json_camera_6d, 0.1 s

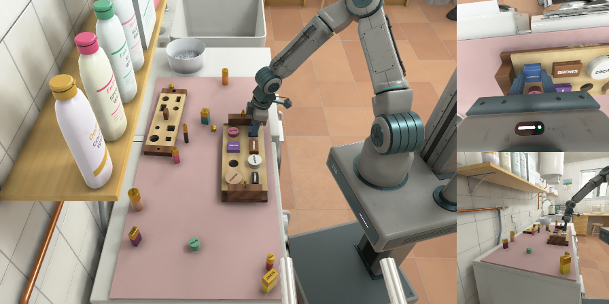R 92 -85 1378, -16 65 74, -1 75 -66, 33. Base. Camera 1038, -1 -66 -75
{"arm": {"position": [0.092, -0.085, 1.378], "rotation": [0.987, 0.111, 0.116, -0.006, 0.749, -0.663], "gripper": 0.033}, "base": [0.000, 0.000, 0.000]}

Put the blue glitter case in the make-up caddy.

{"arm": {"position": [0.092, -0.081, 1.382], "rotation": [0.987, 0.110, 0.117, -0.005, 0.749, -0.662], "gripper": 0.025}, "base": [0.000, 0.000, 0.000]}
